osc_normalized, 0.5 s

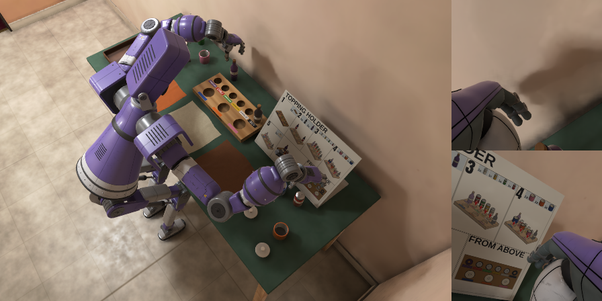R 436 -607 188, 0 0 -100, 92 -39 0, 96, tips 15 -12 123, 21 106 124, 4 106 125, -13 107 122. L 658 116 167, 0 0 -100, -100 0 0, 68, tips 15 -5 124, 24 -88 126, 6 -88 126, -10 -41 66. Base. Camera -140 -892 1367, 31 42 -85, 80 -60 -1

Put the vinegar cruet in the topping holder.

[0.000, 0.000, 0.000, 0.000, 0.000, 0.000, -1.00, 0.000, 0.000, 0.000, 0.000, 0.000, 0.000, 0.000, 0.000, 0.000, 0.000, 0.000, 0.000, 0.007, -0.001, -0.367, 0.000, 0.000, 0.000, -0.43, 0.000, 0.000, 0.000, 0.000, 0.000, 0.000, 0.000, 0.000, 0.000, 0.000, 0.000, 0.000, 0.000, 0.000, 0.000]
